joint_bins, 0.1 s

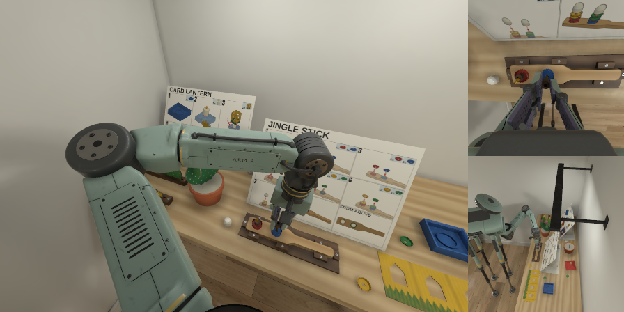R joints -45 108 79 134 -108 -90 -66, 534 -126 78, 4 8 -100, -41 -91 -9, 13. Torso joints 603. Base. Camera 242 0 545, 78 0 -62, 0 -100 0

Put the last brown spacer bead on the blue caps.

128 128 129 128 129 128 127 13 128 128 128 128
